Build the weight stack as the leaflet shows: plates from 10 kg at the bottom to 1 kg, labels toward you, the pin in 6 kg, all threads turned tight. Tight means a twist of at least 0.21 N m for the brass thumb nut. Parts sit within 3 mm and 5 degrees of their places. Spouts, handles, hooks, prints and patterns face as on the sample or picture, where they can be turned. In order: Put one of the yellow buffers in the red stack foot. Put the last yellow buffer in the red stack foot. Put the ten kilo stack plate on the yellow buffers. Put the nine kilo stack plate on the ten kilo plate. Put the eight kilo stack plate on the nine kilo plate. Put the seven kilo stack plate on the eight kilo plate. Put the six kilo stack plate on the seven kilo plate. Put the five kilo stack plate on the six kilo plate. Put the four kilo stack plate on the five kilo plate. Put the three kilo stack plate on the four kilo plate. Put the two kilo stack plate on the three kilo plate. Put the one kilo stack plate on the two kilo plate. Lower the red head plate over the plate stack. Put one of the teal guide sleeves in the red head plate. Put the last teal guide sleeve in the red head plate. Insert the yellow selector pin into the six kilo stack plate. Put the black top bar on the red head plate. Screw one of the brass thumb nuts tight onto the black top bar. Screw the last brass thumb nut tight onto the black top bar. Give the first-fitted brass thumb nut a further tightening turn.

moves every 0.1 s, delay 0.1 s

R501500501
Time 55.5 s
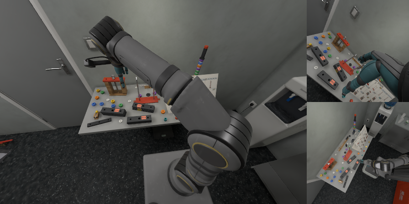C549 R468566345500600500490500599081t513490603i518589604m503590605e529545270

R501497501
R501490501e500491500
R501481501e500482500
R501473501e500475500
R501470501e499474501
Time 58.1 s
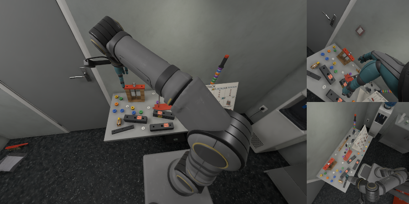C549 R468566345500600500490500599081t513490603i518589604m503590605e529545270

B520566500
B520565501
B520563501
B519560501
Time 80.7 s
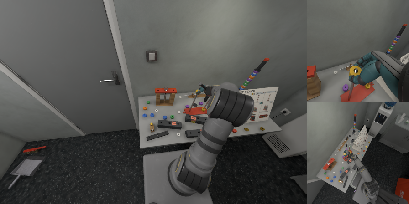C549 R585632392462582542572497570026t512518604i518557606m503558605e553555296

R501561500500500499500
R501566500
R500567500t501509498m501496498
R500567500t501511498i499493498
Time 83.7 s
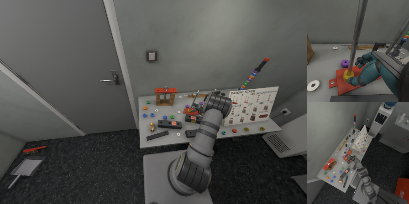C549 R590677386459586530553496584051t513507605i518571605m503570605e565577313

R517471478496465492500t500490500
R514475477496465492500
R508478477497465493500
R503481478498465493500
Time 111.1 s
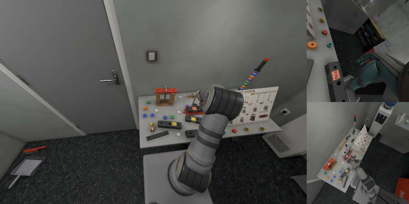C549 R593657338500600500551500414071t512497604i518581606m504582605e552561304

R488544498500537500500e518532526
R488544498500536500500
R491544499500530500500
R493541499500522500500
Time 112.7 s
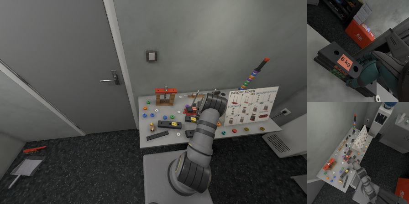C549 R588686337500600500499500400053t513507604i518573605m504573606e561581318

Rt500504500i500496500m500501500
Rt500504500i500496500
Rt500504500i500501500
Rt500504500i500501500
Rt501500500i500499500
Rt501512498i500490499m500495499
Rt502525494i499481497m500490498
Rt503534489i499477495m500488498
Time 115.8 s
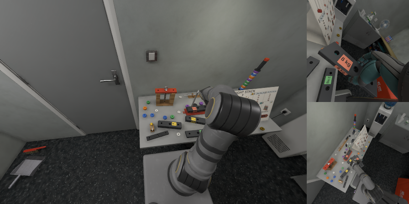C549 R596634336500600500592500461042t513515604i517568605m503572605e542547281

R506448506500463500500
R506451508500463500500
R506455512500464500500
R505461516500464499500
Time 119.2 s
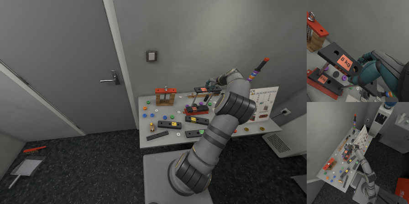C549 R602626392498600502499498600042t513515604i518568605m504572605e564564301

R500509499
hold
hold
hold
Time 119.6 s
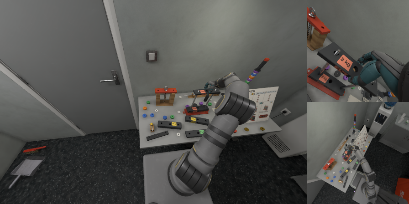C549 R602630392498600502498498600042t513515604i518568605m504572605e565565301

hold
R500508500500500501500
R500522500499500501500
R500539500
R500549499
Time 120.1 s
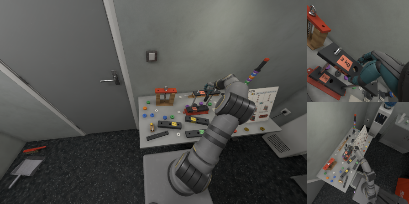C549 R602636392497600501498499600042t513515604i518568605m504572605e567568303

R499555499
R499557499
R499557499
R499557499
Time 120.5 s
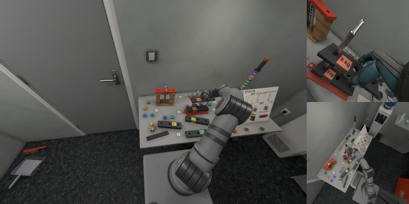C549 R602657392497600501498499600042t513515604i518568605m504572605e572576306

R500551500
R500542501
R500530501
R499518501
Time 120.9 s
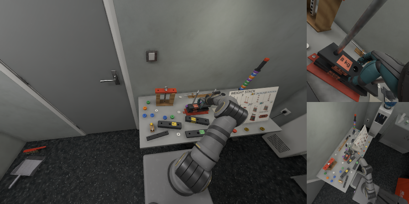C549 R602676392497600501498499600042t513515604i518568605m504571605e577586309

R499507500
hold
hold
R499501500t502526493i499482497m500490499
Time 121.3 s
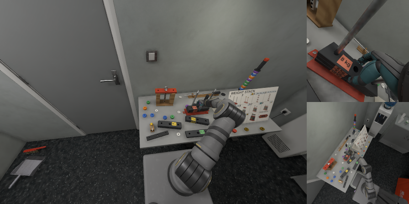C549 R603679393497600501498499600043t513514604i518568605m504572605e577588310

R499500500t500509499i500494500m500497500
R500499499t500499500i500501500m500501500
R500497499t500499500i500501500m500501500
R500487498500499500500t500499500i500501500m500502500
R502475495500496500500t500499500i500501500m500502500
R506468488499486500500t500495500i500504500m500505500
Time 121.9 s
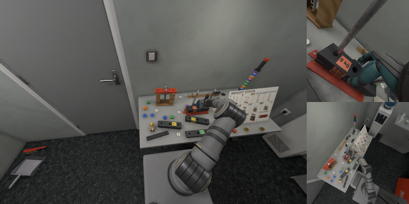C549 R603675392497600501497499600049t512512605i518571605m504574605e577585308

R509469480499475500500t500487500i500510500m500510500
R510473475498467500500t500486500i500511500m500511500
R507478472498464500500i500506500m500507500
R500484471498463500500i500501500m500501500
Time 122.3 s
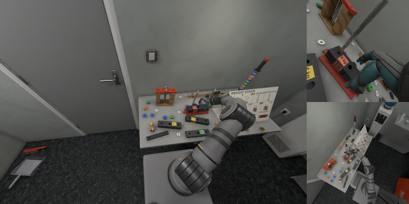C549 R606665384498600498462501592073t512498605i518582606m503585606e581584303

R494489470498463501500t500499500m500498500
R487495469499463501500m500496500
R481499469499463501500
R473505468499463501500
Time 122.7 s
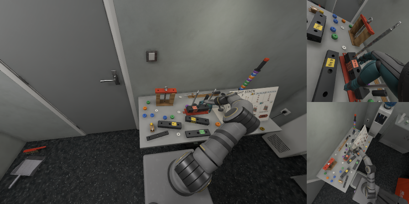C549 R603663375499600497429501570072t512497605i518581606m504582605e583585302

R467509468499463501500
R461513467499463501500
R458515467499463501500
R457515470499463501500
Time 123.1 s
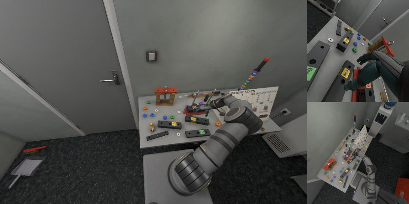C549 R591666363500600496405501531072t512497605i518581606m504581606e582583300

R457514473498463501500
R456513478498463501500
R456511482498463500500
R456510487498463500500
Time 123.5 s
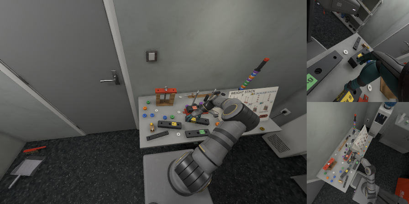C549 R575671354501600494401500485072t512497605i518581606m504581606e579580302

R456508492498463500500
R456507496498463500500
R455506500498464499500
R455504504498464499500
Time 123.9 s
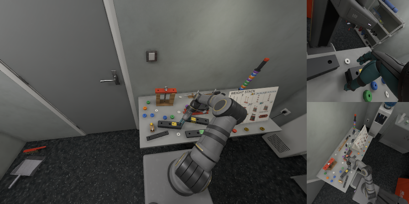C549 R559674351505600494419500441072t512497605i518581606m504581606e573580309

R455503507498464499500
R455503509499463498500
R456504509499464498500
R462511508499470498500
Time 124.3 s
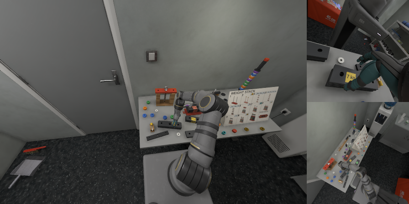C549 R541676354510599495459500409072t512497605i518581606m504581606e559584320

R471518507499477499500
R484516504500486499500
R493509502
hold
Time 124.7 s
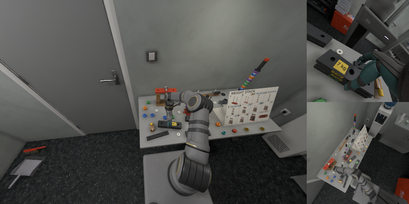C549 R533681356512599497480499402072t512497605i518581606m504581606e552589325

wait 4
R501499500
hold
hold
R501500500
hold
hold
R500506501t500504500i500496500m500496500
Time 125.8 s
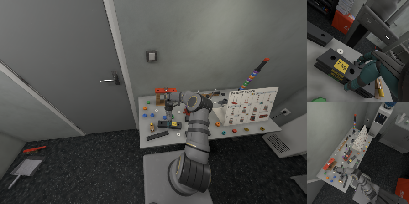C549 R534681356512599497479500402072t512497605i518581606m504581606e552589325

R500513501
R500514500m500495500
R500511500t500503500i500497500m500495500
R500506500t500504500i500496500m500495500
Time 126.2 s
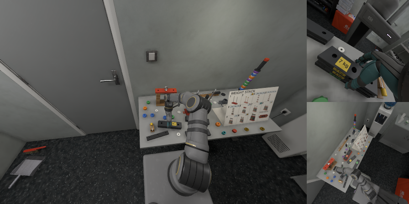C549 R534685356512599497479500402063t512501605i518577606m504577606e552592326

Rm500495500
Rt500503500i500496500m500500499
Rt500503500i500496500m500501500
Rt500503500i500496500m500501500
Rt500503500i500496500
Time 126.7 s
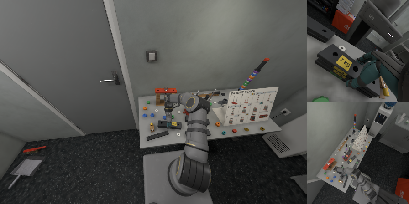C549 R534686356512599497479500402055t512506605i518572606m504575605e552592326

Rt500503500i500501500
Rt500504500
hold
Rt500504500
Rt500504500
Rt500504500i500501500
Rt500503500
Ri500498500m500498500
Rt501513497i500490499m500495499
Rt502526493i499482498m500490499
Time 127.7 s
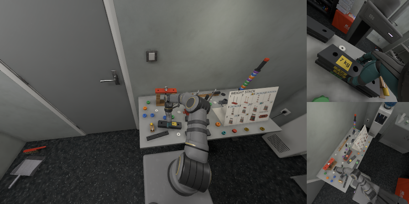C549 R534686356512599497479500402045t513514604i518570605m504573605e552592326

R500499499t503533489i499478496m500488498
R500497499
R500493499500500501500t503534488i500477495m500486498
R500488500i500476495
R501481500500501500500
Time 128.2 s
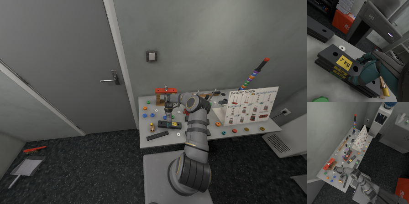C549 R534686356512599497479499402043t512516604i518569605m503572605e552592326

R503472500500504500500
R506464501500510500500
R511454502500521500500
R516452502499530500500
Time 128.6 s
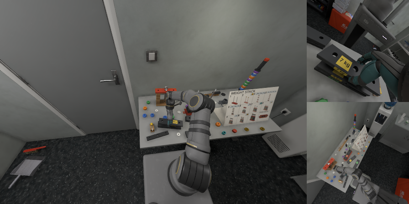C549 R535674356511599496468500405043t512515604i518569605m504572605e555585322

R519452503500535500500
R520455504500536500500
R521455504500536500500t505535487i499477495m500486497
R521455505499536501500
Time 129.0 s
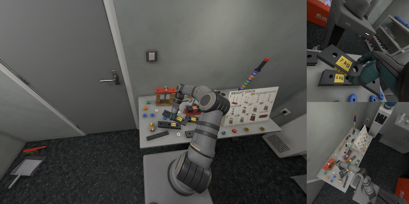C549 R542658357508599492430500429042t512516604i518569605m504572605e561575314

R522455505499536501500
R523455506499536500500
R525455507500536500500
R526455508500536500500
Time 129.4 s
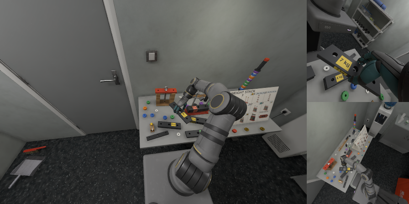C549 R549645359504599489408499462042t513516604i518569605m504572605e564569307

R527454509500536500500
R529453510500536500500
R530453512500536500500
R531455513500536501500
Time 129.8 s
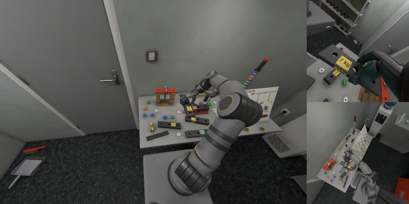C549 R559629362498599488400499507042t513516604i518569605m504572605e565563298

R532460515500536501500
R533464517500536500500
R534471520500536500500
R535477522500536500500
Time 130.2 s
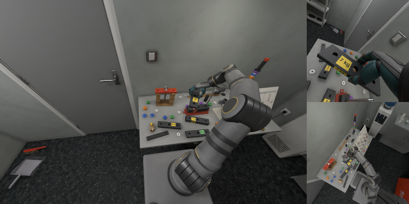C549 R571616368493599490413499550042t513515604i518569605m504572605e564559293

R537484524500536500500
R538490527500536500500
R539497529501536500500
R540503532501536500500
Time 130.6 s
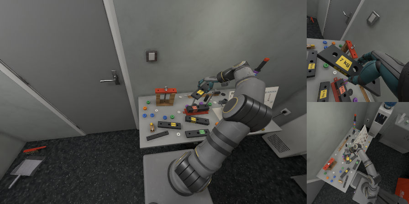C549 R586611379489599495449499586042t513516604i518569605m504572605e566561294

R540507533501536500500
R538510532500534499500
R530512526500527499500
R520513518500519499500
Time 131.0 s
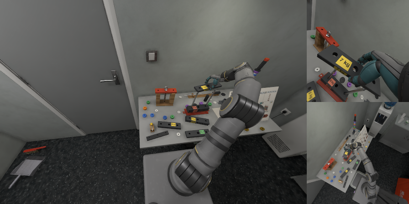C549 R600616390487599500489499599042t513516604i518569605m503572605e567566299

R511513509501510499500
R505510504501505499500
hold
hold
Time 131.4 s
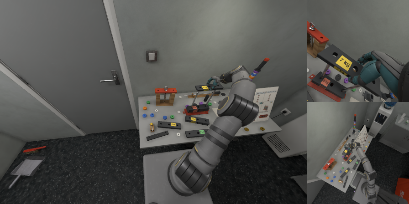C549 R603620392488599501499498600042t513515604i518569605m503572605e568567301

hold
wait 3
R498496499
hold
hold
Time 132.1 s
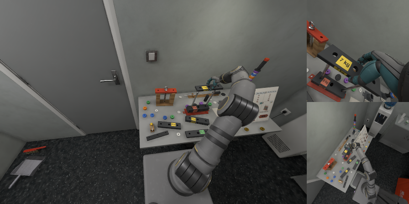C549 R603621392488599501499498600042t513515604i518569605m504572605e568567301

hold
R500502499500499502500
R500508498499499503500
R500513498499499503500
